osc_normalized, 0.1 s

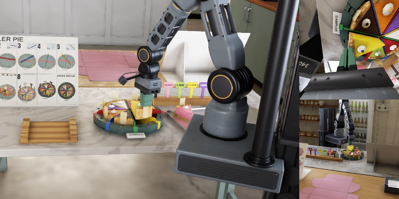R 362 -138 121, 0 0 -100, 77 -64 0, 1. Base. Camera 0 1353 721, 21 -91 -36, -96 -26 8

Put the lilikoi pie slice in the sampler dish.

[0.000, 0.000, -0.030, 0.000, 0.000, 0.000, 0.99, 0.000, 0.000, 0.000]
